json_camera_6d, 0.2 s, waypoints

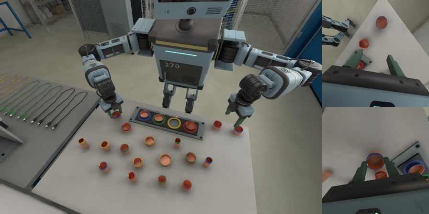R -261 40 839, 1 65 76, 74 -51 44, 50. L 352 57 710, -1 66 75, 20 73 -65, 70. Base. Camera 727, 0 -66 -75
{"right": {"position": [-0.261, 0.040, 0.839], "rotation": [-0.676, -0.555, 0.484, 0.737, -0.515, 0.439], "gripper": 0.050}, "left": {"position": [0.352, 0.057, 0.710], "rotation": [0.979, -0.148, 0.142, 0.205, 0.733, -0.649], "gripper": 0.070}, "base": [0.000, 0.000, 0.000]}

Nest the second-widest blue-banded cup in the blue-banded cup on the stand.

{"right": {"position": [-0.214, 0.025, 0.836], "rotation": [-0.677, -0.555, 0.484, 0.736, -0.519, 0.435], "gripper": 0.040}, "left": {"position": [0.352, 0.057, 0.710], "rotation": [0.979, -0.148, 0.142, 0.205, 0.733, -0.649], "gripper": 0.070}, "base": [0.000, 0.000, 0.000]}
